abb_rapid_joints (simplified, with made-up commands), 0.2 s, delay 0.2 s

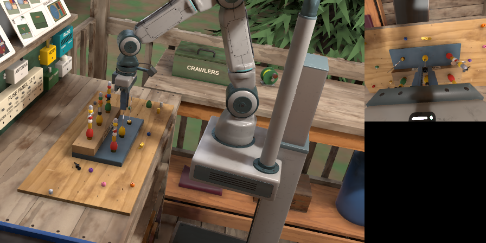R joints -10 13 16 116 -5 52 23, 438 170 160, 0 0 -100, -9 100 0, 12. Torso joints 518. Base. Camera 0 1448 865, 16 -86 -48, -96 -25 14
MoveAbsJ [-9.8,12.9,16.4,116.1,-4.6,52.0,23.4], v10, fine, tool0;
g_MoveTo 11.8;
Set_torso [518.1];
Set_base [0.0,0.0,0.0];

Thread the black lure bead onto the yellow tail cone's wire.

MoveAbsJ [-10.8,17.5,15.6,119.4,-6.7,44.2,25.2], v200, fine, tool0;
g_MoveTo 0.0;
